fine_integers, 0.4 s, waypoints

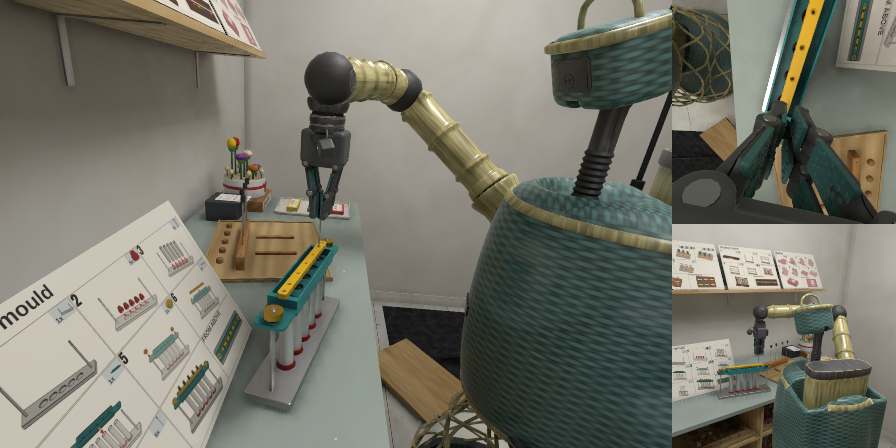R 510 119 259, 0 -1 -100, 100 7 0, 7. Base. Camera 282 745 474, 28 -89 -35, -94 -33 8
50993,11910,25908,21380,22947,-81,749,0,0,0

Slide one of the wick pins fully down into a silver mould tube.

50920,11848,20636,21395,22955,-62,0,1,10,0
